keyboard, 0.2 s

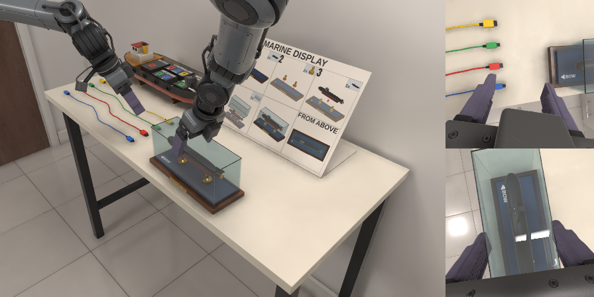R -65 523 776, -29 90 32, 75 0 67, 86. L -238 502 934, 40 91 13, 45 -8 -89, 66. Base. Camera 636, 1 57 82, 100 -2 0

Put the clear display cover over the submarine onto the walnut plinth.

R> r1 x9
